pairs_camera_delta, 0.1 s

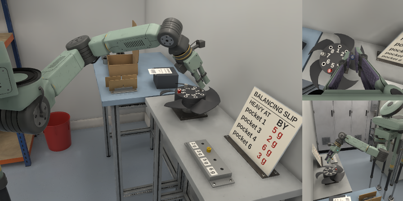R 188 -73 952, 52 57 64, 51 39 -77, 12. Camera 535, 1 -89 -45

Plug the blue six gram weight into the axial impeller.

position x=-1 y=-7 z=+13 rotation rx=+0.2 ry=+0.0 rz=-0.1 grip=-12
